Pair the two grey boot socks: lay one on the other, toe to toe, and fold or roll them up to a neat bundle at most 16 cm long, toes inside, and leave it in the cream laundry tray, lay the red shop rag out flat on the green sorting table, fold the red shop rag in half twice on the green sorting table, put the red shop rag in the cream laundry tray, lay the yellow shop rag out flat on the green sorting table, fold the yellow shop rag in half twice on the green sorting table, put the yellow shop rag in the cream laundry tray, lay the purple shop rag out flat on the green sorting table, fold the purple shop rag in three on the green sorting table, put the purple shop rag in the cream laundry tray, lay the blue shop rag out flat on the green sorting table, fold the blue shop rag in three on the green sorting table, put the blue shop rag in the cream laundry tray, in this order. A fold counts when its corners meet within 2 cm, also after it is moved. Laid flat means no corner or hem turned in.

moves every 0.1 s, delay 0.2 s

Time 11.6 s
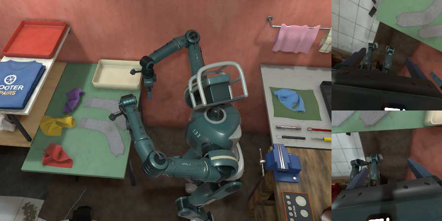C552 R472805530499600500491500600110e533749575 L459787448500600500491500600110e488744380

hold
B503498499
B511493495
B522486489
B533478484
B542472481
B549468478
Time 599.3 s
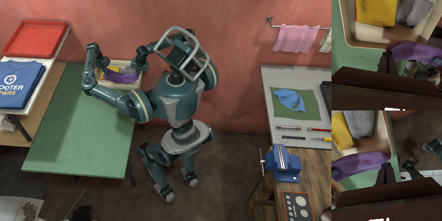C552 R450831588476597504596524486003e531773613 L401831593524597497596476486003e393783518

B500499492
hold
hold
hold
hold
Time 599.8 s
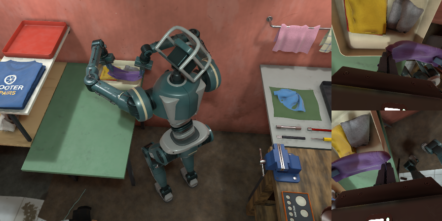C552 R455831591476597505595524482003e539773612 L406831599524597496595476482003e395783526

R486501506502499499500 L487501502502499501500
R472502512503497497500 L474503504504497502500
R468504513504496496500 L469505505505496502500
R472506512504496497500 L474506505505496502500
R478507510504497498500 L480507504504497502500
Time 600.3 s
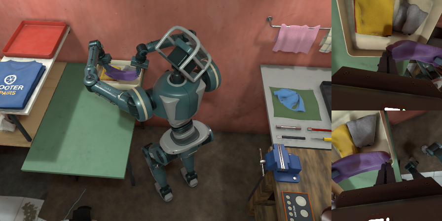C552 R448832594479598507596522485003e533774610 L399832600522598500596478484003e395783525

R483508507503498498500 L483509503504497502500
R487510505503498497500 L487511503503498502500
R490513504 L489513503503499502500
R492516503502500498500 L492517502503500502500
R493519502502500498500 L493520501503499502500
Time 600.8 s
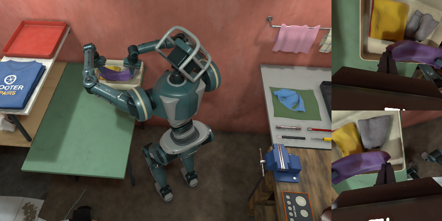C552 R438837598484598512598517491003e521776605 L390836602519598508598482488003e394785524

R494521501502500498500 L495521501502499502500
R497522501502500498500e491507495 L496522501502500502500
R499514501 L498514501
L500505500501500501500
hold
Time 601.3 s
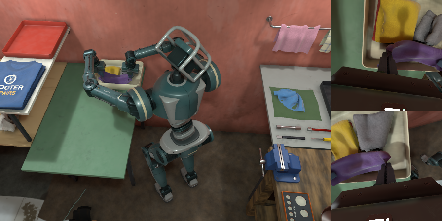C552 R435847599487598515599514492003e515780601 L387847602516598512598486488003e394790522

hold
hold
R500506500500500497500 L499506500500500502500
R500513499500501496500 L499512499500500504500
R500517498499501495500 L499516499500499505500
R501516499499501495500 L499515499501499505500e498502497
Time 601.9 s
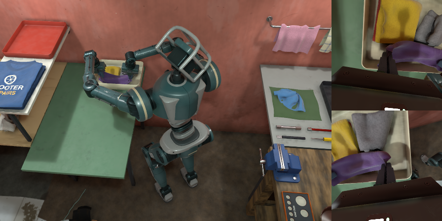C552 R435848599488598515599513492003e514781601 L387848602514598513598487488003e393791521

R501515499500501495500 L500515499501500505500
R500515499500501496500 L499514499501500505500
R500515499500501496500 L499515499500499505500
R501515499499500496500 L499514500500499504500
R500509499500500497500 L500509500
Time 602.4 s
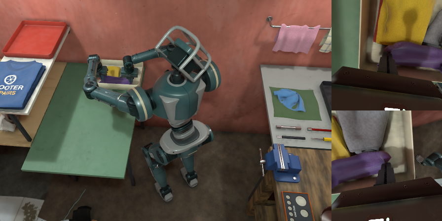C552 R435857598497599515599504490003e509786597 L386856602505599514599496489003e393793520

L500504500500500501500
L500500500
hold
hold
hold
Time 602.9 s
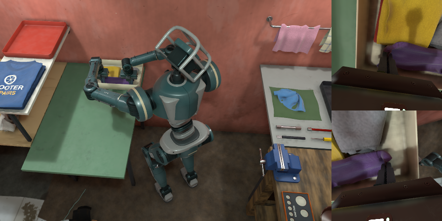C552 R435861598501599514599500490003e507789594 L386860602502599514599500490003e393795520

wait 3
R501501500500500499510 L499500500500500501510
R502501500499500498505 L498500500501500502505
R503500500499501496505 L497500500501500504506
R503499500499501496500 L496500500500499504500
R504499499500500496508 L496500501500499504510
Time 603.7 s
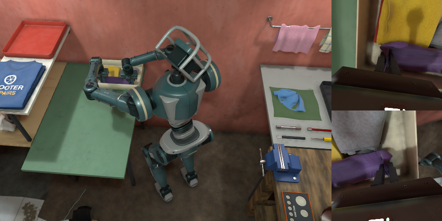C552 R436861598503599514599499490013e507789594 L386860602500599514599501490008e393794520

R504499499500500495500 L496499501501499505500
R504499499500501495513 L496499501501500505507
R504499499499501495500 L495499500500500505500
R504498500499501496500 L496499500500499504500
R503497500499500498500 L497497500500499503500
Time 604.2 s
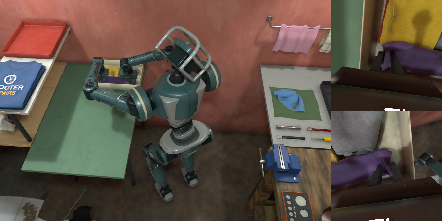C552 R438861598511599513599491488028e504789592 L384860602492599515599510491027e393794519

R503495500498500499500 L497495500499500501500
R503494500 L497493501497500500500
R503492500498500500500 L498492501497500500500
R502490499497500500500 L499490501498500501500
R501488500497500501500 L499488500497500500500
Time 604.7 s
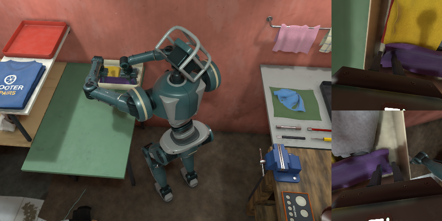C552 R439859598515598510598486488028e504788592 L382858602488598513599514491027e393792520

R500484501495500504500e508489509 L500484500494500498500
R499479502492500506500 L502479501491500495500
R498472502490500508500 L505474502489500494500
R496470502490500508500 L505472502489500494500
R497480502494500505500 L504481501493500496500
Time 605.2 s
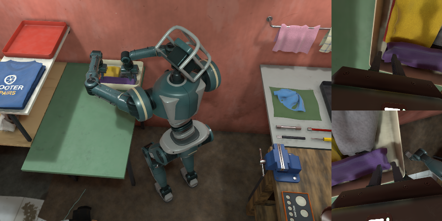C552 R440851598510599502599490489028e508784596 L382850602490599504599510490027e396789526

L502493500
R500500499
R500500500
R501499501500499500500 L501499500500499501500
R505495501501494500500 L507495500501494500500
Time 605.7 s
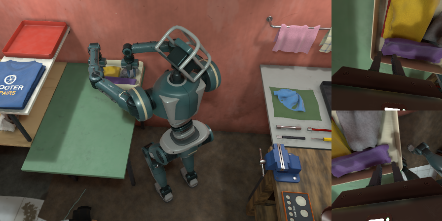C552 R439842598503600493599497490028e512782599 L383842603496600494599503490027e401785533

R509491502501489501500 L513491500502489500500
R511489504502487501500 L516488500502486500500
R511489504502486501500 L517488500502485499500e495493496
R511489503502486501500 L518488500502485499500e496493497
R511488503501486501500 L517488499502485499500e495493496
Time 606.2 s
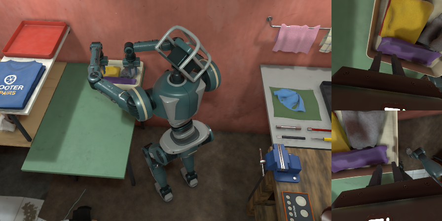C552 R442839599502600495600498503028e515780601 L388839603497600495600504503027e399784531

R511488503501486501500e514491507 L517488500502485499500e496496496
R512489503501486501500 L517489500502485499500e497497497
R511487503502487501500 L518488500502485499500
R511490502502488501500 L516490499501486499500
R506494502501492500500 L510493500501491500500
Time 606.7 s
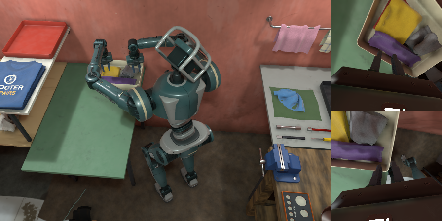C552 R448833601501600498596500529028e522775605 L397833603499600499595501531027e397781528

R502498501
hold
hold
L497501500500507499500
L494501499500514499500
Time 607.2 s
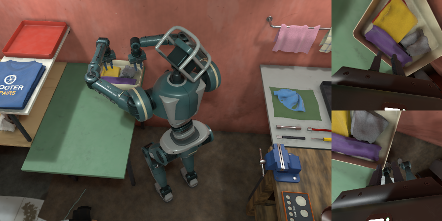C552 R451830602500600500592500540028e525774607 L401830603499600500590500544027e396780528

L492501499500517500500
L492501499500517500500
L492502499500516500500
L492502499500516500500
L492502499500516500500
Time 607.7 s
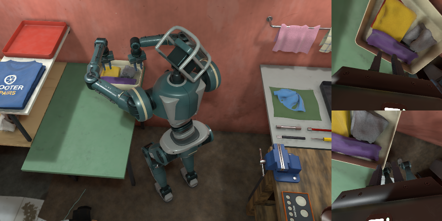C552 R451830602500600500592500540028e525774607 L399830602500600500597500522027e396780527

L493502499500517500500
L493503499500517500500
L492503499500516500500
L492503499500516500500
L493503499500516500500
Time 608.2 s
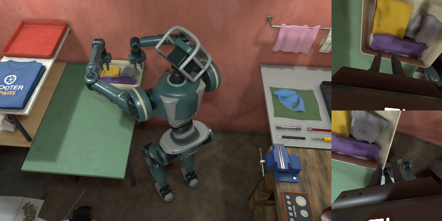C552 R451830602500600500592500540028e525774607 L395831602500600500600500492027e396781527

L493503499500516500500e499497499
L492503500500516500500
L492502500500516500500
L493503499500517500500
L493503499500517500500
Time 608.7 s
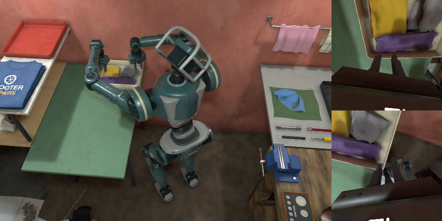C552 R451830602500600500592500540028e525774607 L390833601500600500593500463027e396781526

L493503500500516500500
L493504500500516500500
L493504500500516500500
L493504500501516500500
L493504500501516500500
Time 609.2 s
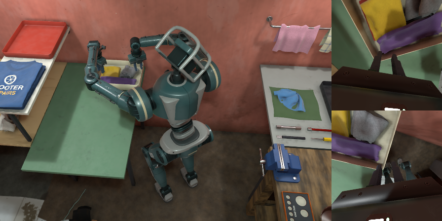C552 R451830602500600500592500540028e525774607 L387835601500600500577500437027e396782527

L492505499500516500500
L493505500500517500500
L493505500500517500500
L493505500500516500500
L493506500500516500500
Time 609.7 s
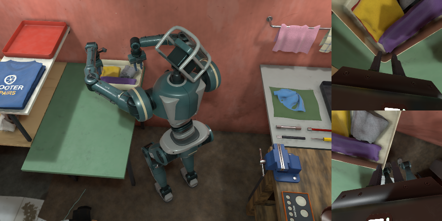C552 R451830602500600500592500540028e525774607 L383837601500600500555500416027e396783527

L493506500500516500500
L493506500500516500500
L493506500500517500500
L493506500500517500500
L493506500501515500500e500498502
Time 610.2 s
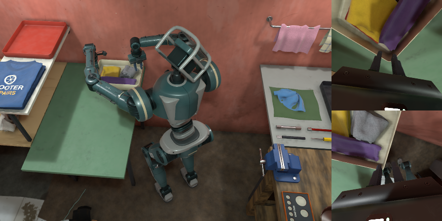C552 R451830602500600500592500540028e525774607 L379840601500600500527500404027e397785528

L496504500501509500500e499497501
R500499500 Le499498500
hold
L500500500500500501500
hold
